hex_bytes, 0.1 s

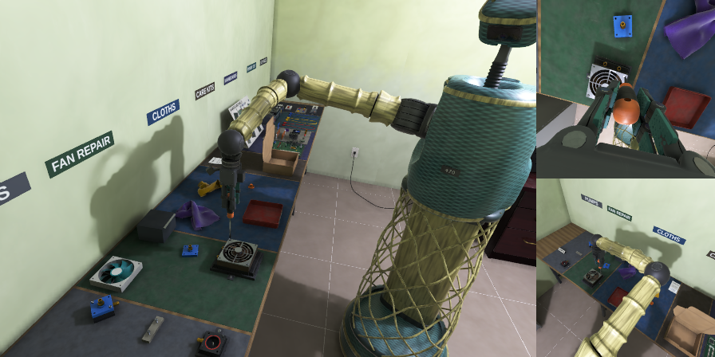R -101 620 942, 0 100 -1, 23 1 97, 31. Base. Camera 858, 3 48 88, 100 -6 0

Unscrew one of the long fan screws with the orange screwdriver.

7FA7FA7FC7FE806A72FFF800800800
